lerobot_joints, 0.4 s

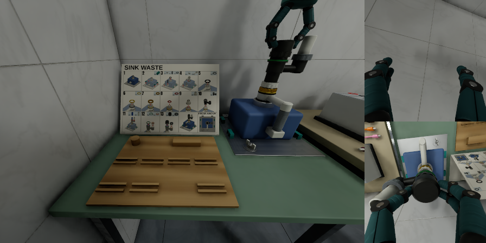R joints 75 97 -45 77 98 -102 -56, 453 -553 319, 2 1 -100, 52 86 2, 48, tips 0 -33 145, 12 33 146, -12 32 146. L joints 164 -17 43 59 98 103 -166, 357 34 901, 91 40 -10, 0 -23 -97, 126, tips 0 75 145, 12 -74 147, -12 -74 147. Torso joints 449. Base. Head -27 29. Camera 186 -42 284, 78 -40 -48, -46 -89 0
{"right_j1.pos": 74.8, "right_j2.pos": 96.8, "right_j3.pos": -44.6, "right_j4.pos": 76.5, "right_j5.pos": 98.5, "right_j6.pos": -101.8, "right_j7.pos": -56.3, "right_grip.pos": 38, "right_thumb_x.pos": 0.0, "right_thumb_y.pos": -32.6, "right_thumb_z.pos": 145.1, "right_index_x.pos": 11.5, "right_index_y.pos": 32.9, "right_index_z.pos": 146.2, "right_middle_x.pos": -11.5, "right_middle_y.pos": 32.3, "right_middle_z.pos": 146.3, "left_j1.pos": 163.7, "left_j2.pos": -17.4, "left_j3.pos": 43.0, "left_j4.pos": 59.1, "left_j5.pos": 98.1, "left_j6.pos": 103.5, "left_j7.pos": -166.3, "left_grip.pos": 100, "left_thumb_x.pos": 0.0, "left_thumb_y.pos": 75.1, "left_thumb_z.pos": 145.4, "left_index_x.pos": 11.5, "left_index_y.pos": -74.1, "left_index_z.pos": 146.5, "left_middle_x.pos": -11.5, "left_middle_y.pos": -74.1, "left_middle_z.pos": 146.5, "t1.pos": 448.9, "forward.pos": 0.0, "left.pos": 0.0, "turn_left.pos": 0.0, "pan.pos": -27.2, "tilt.pos": 28.6}

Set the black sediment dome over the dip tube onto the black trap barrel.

{"right_j1.pos": 75.0, "right_j2.pos": 96.3, "right_j3.pos": -45.0, "right_j4.pos": 76.1, "right_j5.pos": 98.4, "right_j6.pos": -101.8, "right_j7.pos": -3.3, "right_grip.pos": 26, "right_thumb_x.pos": 0.0, "right_thumb_y.pos": -18.9, "right_thumb_z.pos": 142.1, "right_index_x.pos": 11.5, "right_index_y.pos": 22.2, "right_index_z.pos": 144.3, "right_middle_x.pos": -11.5, "right_middle_y.pos": 22.5, "right_middle_z.pos": 144.4, "left_j1.pos": 163.4, "left_j2.pos": -17.5, "left_j3.pos": 43.0, "left_j4.pos": 59.2, "left_j5.pos": 98.1, "left_j6.pos": 103.4, "left_j7.pos": -166.3, "left_grip.pos": 100, "left_thumb_x.pos": 0.0, "left_thumb_y.pos": 75.1, "left_thumb_z.pos": 145.4, "left_index_x.pos": 11.5, "left_index_y.pos": -74.1, "left_index_z.pos": 146.5, "left_middle_x.pos": -11.5, "left_middle_y.pos": -74.1, "left_middle_z.pos": 146.5, "t1.pos": 449.4, "forward.pos": -0.1, "left.pos": -0.1, "turn_left.pos": 0.0, "pan.pos": -27.1, "tilt.pos": 28.5}
